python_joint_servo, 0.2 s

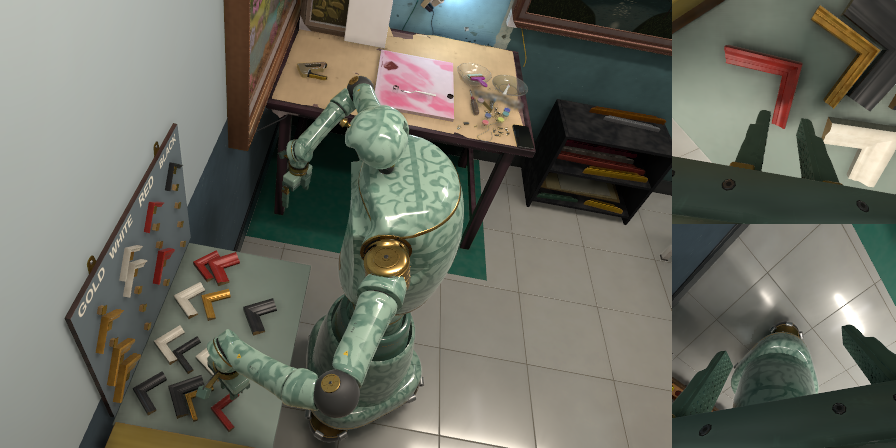R joints 29 83 -59 126 79 -74 103, 300 -377 -8, 0 1 -100, -56 -83 0, 110. L joints 86 73 -98 107 104 -83 -77, 432 396 55, 0 -1 -100, 69 -73 1, 28. Torso joints 279. Base. Camera 322 1000 1389, -9 -67 -74, -99 0 12
right.servo_j([0.500, 1.455, -1.031, 2.201, 1.384, -1.291, 1.795])
right.gripper.move(0.110)
left.servo_j([1.500, 1.275, -1.717, 1.861, 1.812, -1.452, -1.346])
left.gripper.move(0.028)
torso.move(0.279)
base.move(0.000, 0.000, 0.000)

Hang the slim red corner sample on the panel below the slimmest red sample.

left.servo_j([1.452, 1.259, -1.726, 1.839, 1.761, -1.390, -1.362])
